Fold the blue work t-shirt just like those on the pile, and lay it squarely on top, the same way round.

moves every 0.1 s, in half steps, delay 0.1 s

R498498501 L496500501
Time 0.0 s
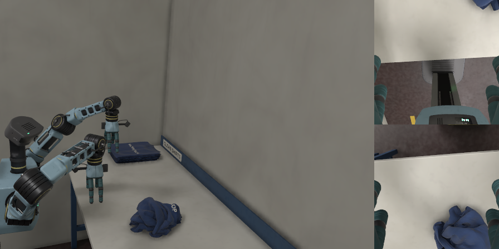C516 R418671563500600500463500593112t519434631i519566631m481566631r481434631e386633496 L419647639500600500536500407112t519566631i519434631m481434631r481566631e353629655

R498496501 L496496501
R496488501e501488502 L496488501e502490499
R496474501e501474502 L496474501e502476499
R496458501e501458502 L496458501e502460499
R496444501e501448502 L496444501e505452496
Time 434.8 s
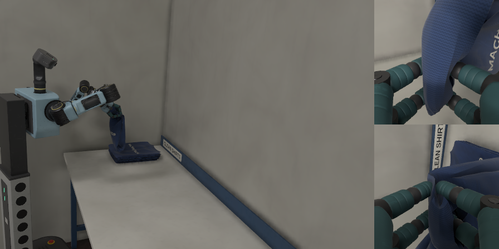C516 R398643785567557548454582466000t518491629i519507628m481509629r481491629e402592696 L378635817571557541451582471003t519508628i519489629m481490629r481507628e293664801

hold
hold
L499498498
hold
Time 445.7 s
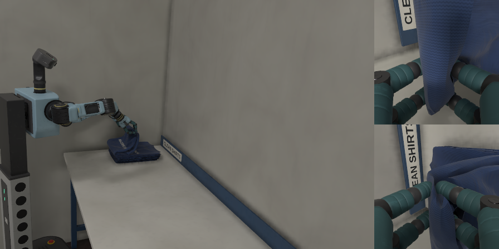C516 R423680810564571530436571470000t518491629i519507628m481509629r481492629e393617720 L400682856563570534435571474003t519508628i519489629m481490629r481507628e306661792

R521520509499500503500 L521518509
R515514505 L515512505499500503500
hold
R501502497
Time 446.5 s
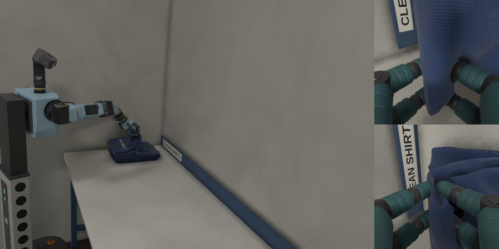C516 R427684812563572529435569470000t518491629i519507628m481509629r481492629e391621722 L404686858561572533433570473003t519508628i519489629m481490629r481507628e309656794

hold
R495498498 L494498496 B501500500
R491498495 L491498493 B503499500
R486498493 L486498493 B505499499
R483498490500498500500 L481498490 B508499498
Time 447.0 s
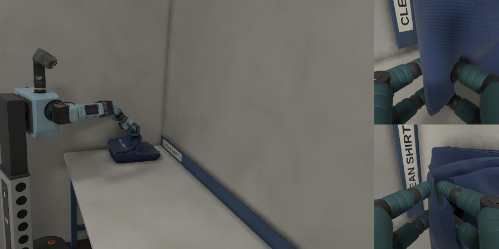C516 R427684812563572530435570470000t518491629i519507628m481509629r481492629e391621723 L404686858561572533433570473003t519508628i519489629m481490629r481507628e309656794

R478498487 L476498488 B510499498
R473498487 L471500486 B512498498
R468500485 L466498484500498500500 B513498498
R465498482 L462498481 B514498498
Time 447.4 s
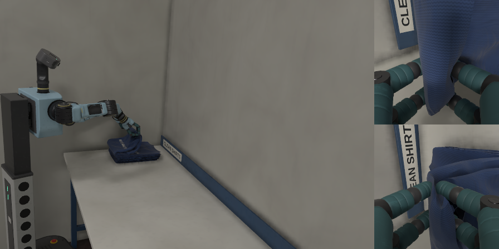C516 R428684813563572530435570469000t518491629i519507628m481509629r481492629e396620723 L405686858562572533433570473003t519508628i519489629m481490629r481507628e310661795

R462498481 L460498481 B515497498
R458498482500498500500 L458498480 B515497498
R460500479e503486497 L458500480 B516497497
R460500479 L457500478 B516498497
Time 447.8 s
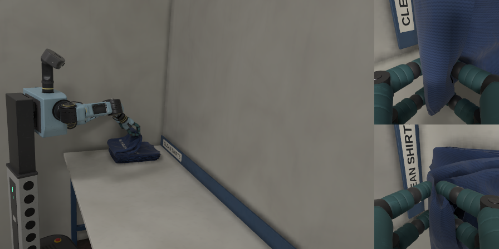C516 R428684813563572530435570470000t518491629i519507628m481509629r481492629e403618724 L405686858561572533434570473003t519508628i519489629m481490629r481507628e312667796

R460498479 L456500481500498500500 B516498497
R460498481 L458500480 B515497498
R461498483 L460498481 B514497498
R467498483501498502500 L465498482 B512498498
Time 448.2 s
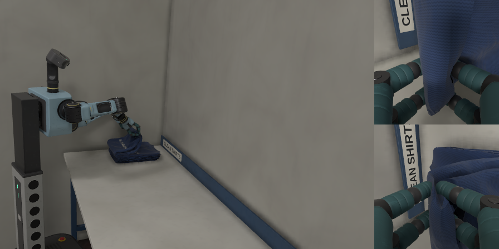C516 R428684813563572530435570470000t518491629i519507628m481509629r481492629e409616726 L405686858562571533434570473003t519508628i519489629m481490629r481507628e313672797

R470498484 L468498485 B510499498
R473498487 L471498488 B509498498
R479498489 L476498488 B507499499
R486498491 L486498491 B505499499
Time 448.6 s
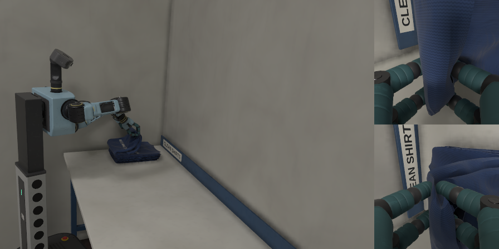C516 R428684812563572530435570470000t518491629i519507628m481509629r481492629e414615727 L405686858562571533434570473003t519508628i519489629m481490629r481507628e313675797

L491498493
hold
R496498495
R497498497
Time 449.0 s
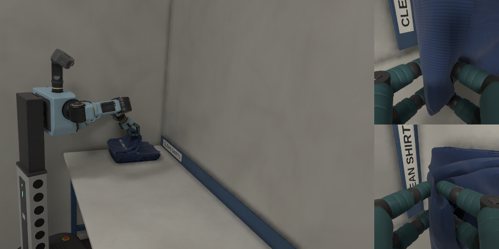C516 R428684812563572530435569470000t518491629i519507628m481509629r481492629e415615728 L405686857562572533433570473003t519508628i519489629m481490629r481507628e313676797

hold
hold
hold
hold
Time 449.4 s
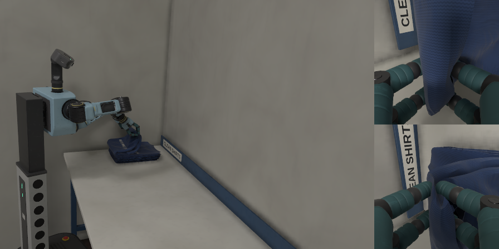C516 R427684812563572530435569470000t518491629i519507628m481509629r481492629e415615728 L404686857562572533433570473003t519508628i519489629m481490629r481507628e313676797

hold
R497498497 L497498497
R494498496 L494498496 B502500500
R491498493 L489498494 B505500499
R486500491 L484500491 B507499498
R481500490 L480500488 B509499498
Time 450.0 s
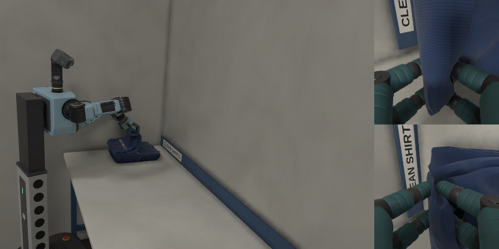C516 R427683812563572530435569470000t518491629i519507628m481509629r481492629e416615728 L404686857562571533434570473003t519508628i519489629m481490629r481507628e313676797

R475500486 L474500484 B511499498
R470498484500498500500 L469498482500498500500 B512499498
R466498484 L464498484 B513498498
R465498482 L460498481 B515498497
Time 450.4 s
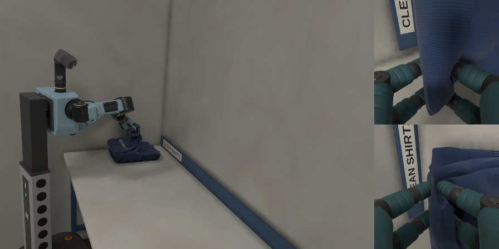C516 R428684812563572530435569470000t518491629i519507628m481509629r481492629e419614730 L405686857562571533433570474003t519508628i519489629m481490629r481507628e315678798

R464498480 L460498479 B516498497
R462500481 L460500479500498500500 B516499497
R460500479500498500500 L460500479 B516499497
R458498480 L457500478 B516498497
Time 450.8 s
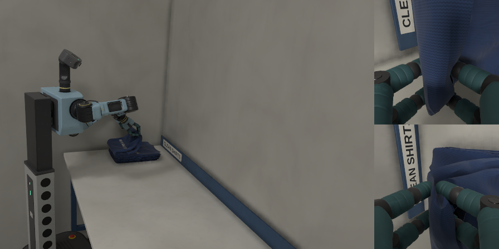C516 R429684812563572530435569470000t518491629i519507628m481509629r481492629e425614733 L406686858562571533434570474003t519508628i519489629m481490629r481507628e316681800

R460498479 L459498478 B515498497
R464498480 L461498479 B514499497
R467500481 L465498482501498502500 B513499497
R470498484500498500500 L468500485 B511499498
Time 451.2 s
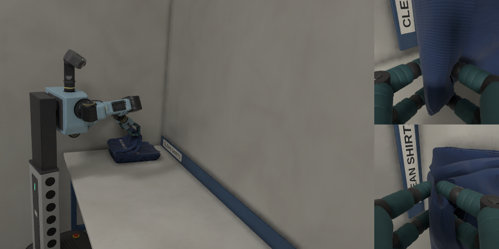C516 R428684812563572530435570470000t518491629i519507628m481509629r481492629e430613736 L406686858562571533434570474003t519508628i519489629m481490629r481507628e317684800

R475500486 L473498487 B509499499
R480498488 L478498487 B507499499
R484498491 L483496490 B505499499
R489498494
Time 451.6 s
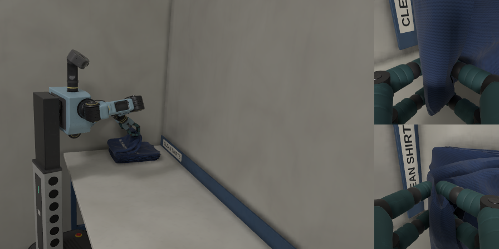C516 R428684812563572530435570470000t518491629i519507628m481509629r481492629e433613738 L405686858562571533433570474003t519508628i519489629m481490629r481507628e317685801

L494498496
hold
hold
hold
